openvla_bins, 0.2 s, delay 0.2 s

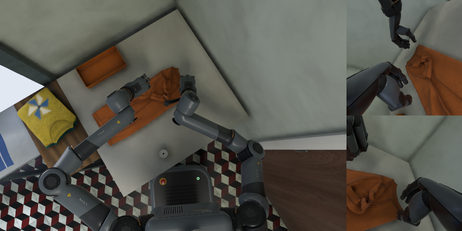R 51 -127 1212, 1 13 99, 5 -99 13, 27, tips 17 25 123, 26 69 125, 6 69 124, -15 69 121. L -152 -127 1187, -18 -16 97, -83 55 -7, 28, tips 17 -24 123, 25 -69 125, 6 -69 124, -15 -69 121. Base. Camera 2049, 0 -13 -99

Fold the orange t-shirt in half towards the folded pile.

131 127 133 128 128 129 73 128 128 128 128 128 128 128 128 128 128 128 128 151 109 135 126 129 144 75 128 128 128 128 128 128 128 128 128 128 128 128 128 128 128
